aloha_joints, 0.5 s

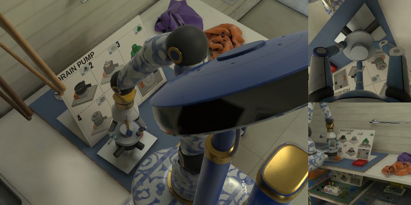R joints 30 13 30 139 -14 30 -11, 354 -12 137, 0 0 -100, 93 37 0, 70, tips 0 -43 147, 38 22 147, -37 21 147. Torso joints 510. Base. Camera -218 530 1355, 38 -46 -80, -75 -66 2
[0.530, 0.235, 0.526, 2.425, -0.237, 0.527, -0.192, 0.49, 0.000, -0.043, 0.147, 0.038, 0.022, 0.147, -0.037, 0.021, 0.147, 0.510, 0.000, 0.000, 0.000]

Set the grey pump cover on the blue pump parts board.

[0.320, 0.214, 0.296, 2.428, -0.123, 0.515, 0.733, 0.49, 0.000, -0.043, 0.147, 0.038, 0.022, 0.147, -0.037, 0.021, 0.147, 0.510, 0.000, 0.000, 0.000]
